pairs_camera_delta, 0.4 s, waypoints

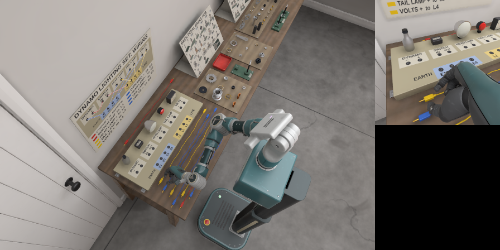R -113 295 1453, -57 55 60, -35 -83 43, 13, tips 15 27 124, 15 66 125, 6 44 75, -10 40 66, -21 39 60. Base. Camera 1482, 2 -46 -89

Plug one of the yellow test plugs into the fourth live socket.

position x=-3 y=+10 z=+18 rotation rx=+1.1 ry=+1.0 rz=+1.2 grip=+1 thumb thumb_x=-1 thumb_y=+0 thumb_z=+0 index index_x=-1 index_y=+0 index_z=+0 middle middle_x=+0 middle_y=+0 middle_z=+0 ring ring_x=+0 ring_y=+0 ring_z=+0 little little_x=+0 little_y=+0 little_z=+0 | base forward=+0 left=+0 turn_left=+0.0
